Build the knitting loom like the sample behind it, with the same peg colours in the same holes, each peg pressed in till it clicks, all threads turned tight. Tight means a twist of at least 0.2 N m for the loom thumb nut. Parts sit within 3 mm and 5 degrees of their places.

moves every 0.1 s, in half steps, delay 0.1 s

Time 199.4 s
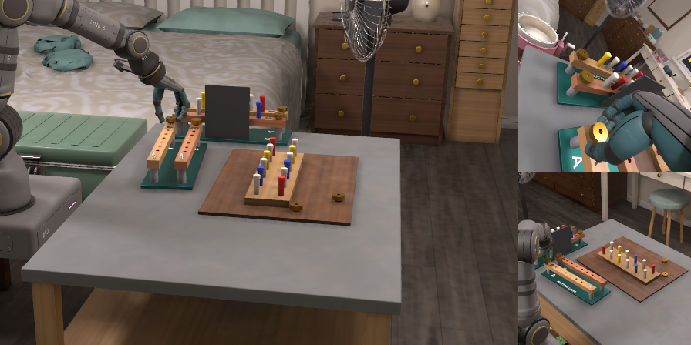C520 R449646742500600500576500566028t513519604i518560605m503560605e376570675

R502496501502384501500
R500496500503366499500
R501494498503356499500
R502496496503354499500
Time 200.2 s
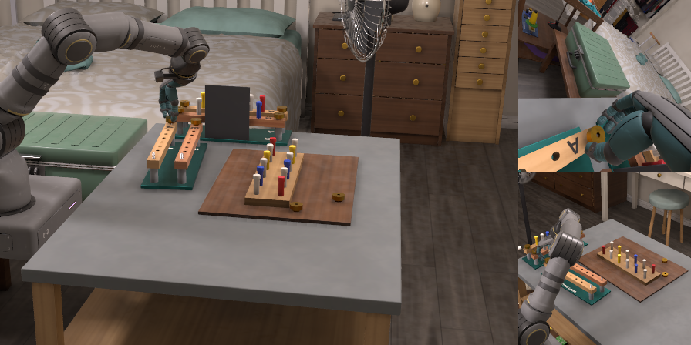C520 R449645742501600501444500583028t513519604i518559605m503560605e411586667

R502502496498376499500
R499500497497406501500
R499500497497444501500
hold
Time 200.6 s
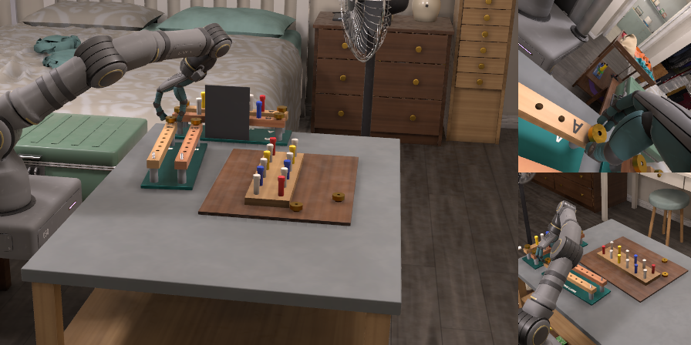C520 R449646742501600502403500525028t513519604i518559605m503560605e421601682

hold
hold
hold
R500498500500514500500t499504500i500496500m500495500
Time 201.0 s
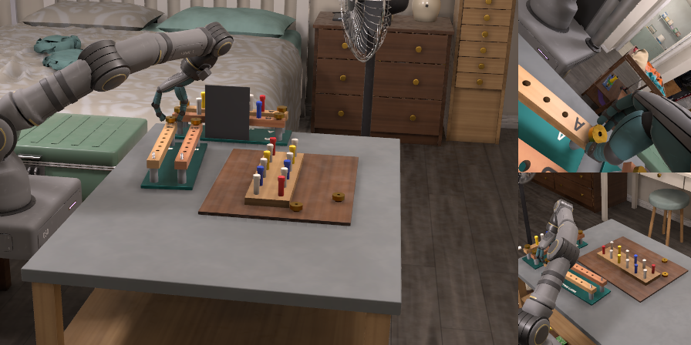C520 R449646742500600501401500515028t513519604i518559605m503560605e421603685

R500498500498534499500
R499498497501572498500t500504500m500495500
R499496497501608498500t500504500m500497500
R499496497503632499500t500502500m500499500
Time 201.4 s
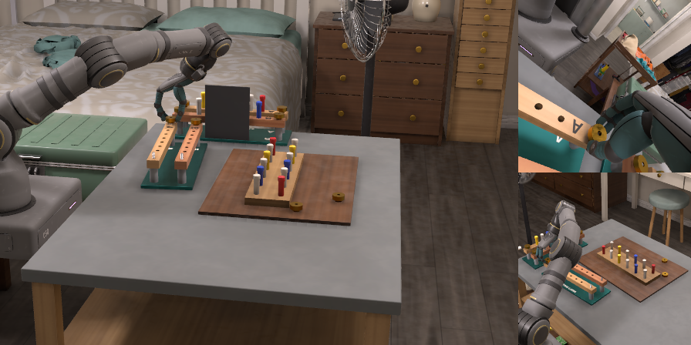C520 R449646742501600500407501537022t513522604i518556605m503556606e420600681

R500498500502644501500t501508498i500494498m501497498
R498500499502646501500t502514496i499490497m501495498
R499500497502646501500t503515495
R499500497502646501500t503515496i499491498m500495499
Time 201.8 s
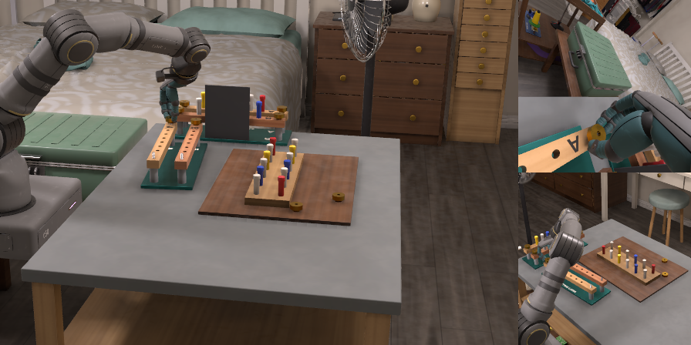C520 R449646742501600499462501592018t511523604i518555605m504554605e409585667

R499500497503644499500
R499500497503634499500
R499500497503620499500
R501500498503608499500
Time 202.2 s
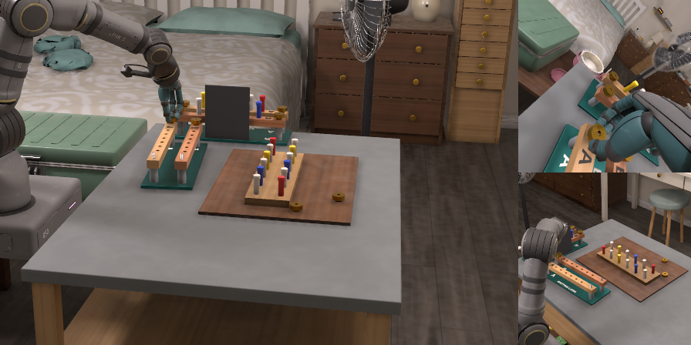C520 R449646742501600499539501592018t511524604i517555605m503554605e387572669

R501500498503598499500
R500500500501592498500
R500500500501590498500t503514496i500489497
R500500500500598500500
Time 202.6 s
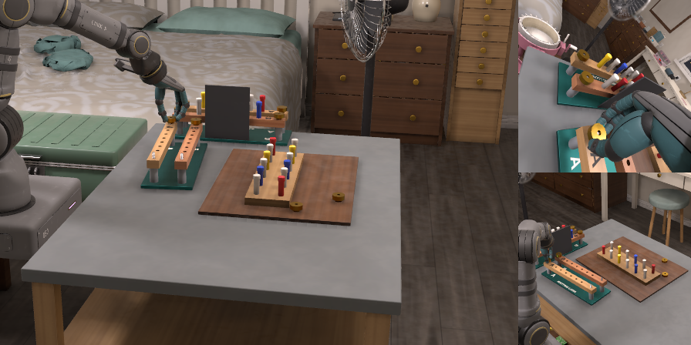C520 R449646742500600500582500558018t512524604i517555605m503554605e377570675

R501500498501612498500
R503498499502626496500
R503498499500636496500
R503498499500642496500
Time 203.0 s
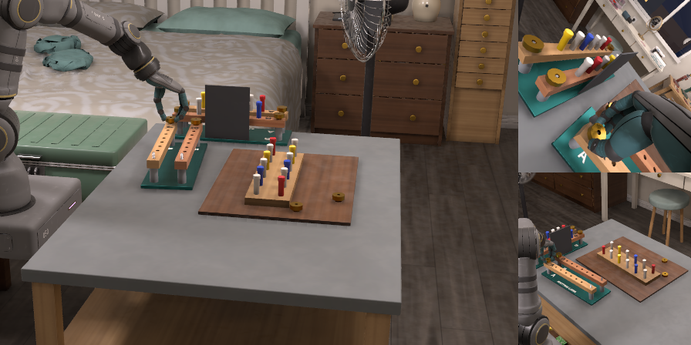C520 R449646742499600501600501499017t512524604i518555605m503554605e380571678

R503498499499646497500
R503498499499646497500
R503500499498646499500
R501500498498640499500t504516495i499491497
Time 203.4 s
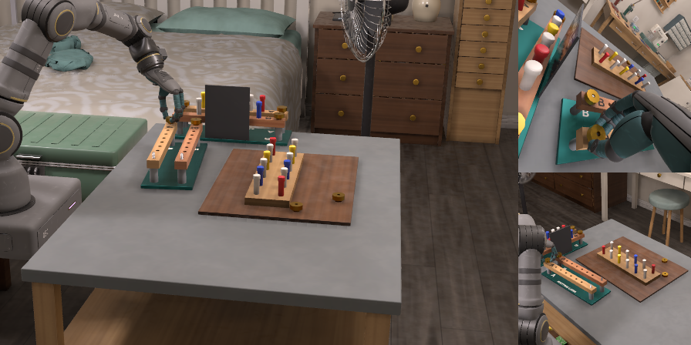C520 R449646742500600501568501427018t511523604i518554605m503553605e393578689

R502500496498626499500
R502498496498596499500
R502498496497558501500
hold
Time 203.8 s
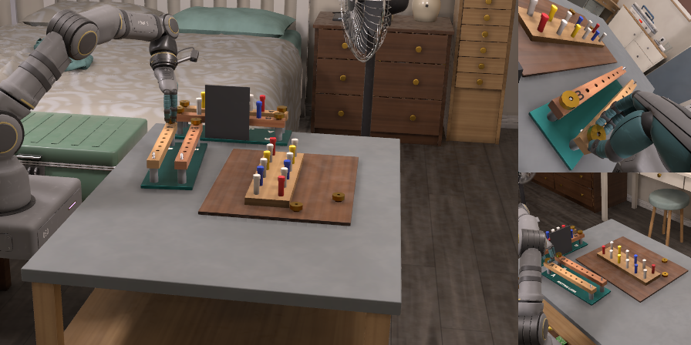C520 R449646742501600501508501400018t511523604i518554605m503553605e403590701

Rt506516495
R502498496500502500500
hold
hold
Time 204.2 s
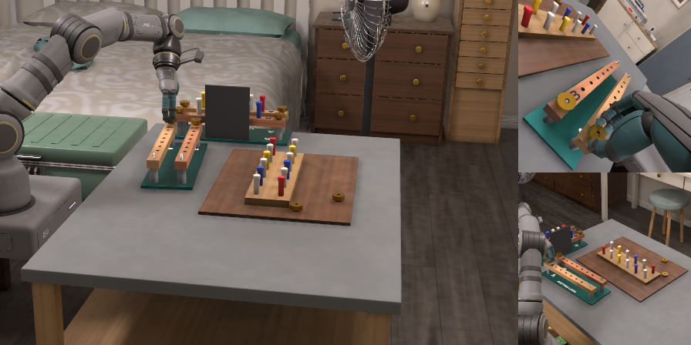C520 R449646742501600500501500400018t513523604i518554605m503553605e404593702

R501500498
hold
hold
hold
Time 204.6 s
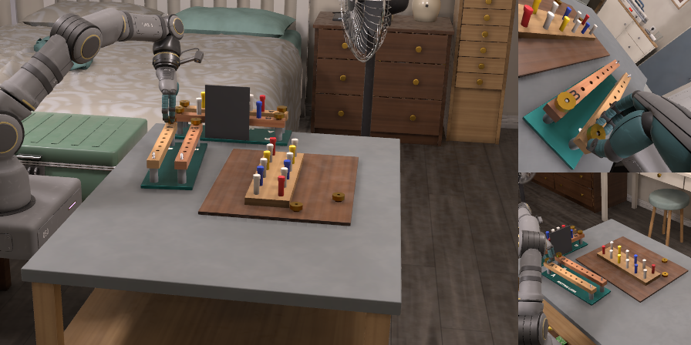C520 R449646742501600500501500400018t513523604i518554605m503552605e404592702

R504500497500486500500t503514496i499492498m500498499
R504500497500466500500t501506499i500497499m500499500
R504500497500428500500t500499500i500501500m500501500
R504500497498392499500
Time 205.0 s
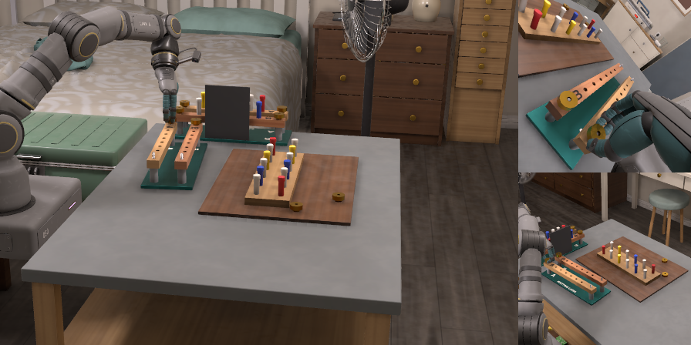C520 R449646742501600500511500401019t514523604i518555605m503553605e403591702

R503500499498366499500t500498500i500502500m500502500
R501498498498356499500t500498500i500502500m500502500
R499498497498354499500t499497500i500503500m500503500
R497498496498354499500
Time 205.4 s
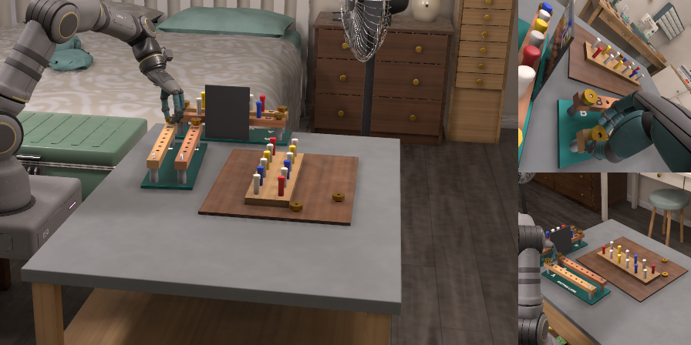C520 R450646742501600501575500433024t514520605i518557605m503555605e395580692

R496498498498354499500i500501500
R496500498499358502500m500503500
R498498499500372500500t500501500
R501498498500388500500i500501500
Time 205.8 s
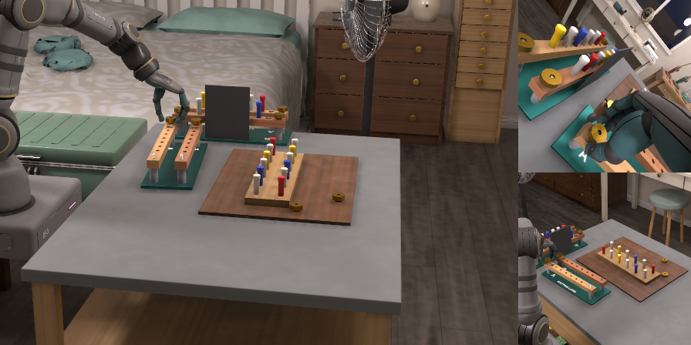C520 R449647742499600499600501509028t513518605i518559605m503558605e381571679

R503496499501402498500
R503496499501408498500
R503496499501410498500
R503498499501412498500
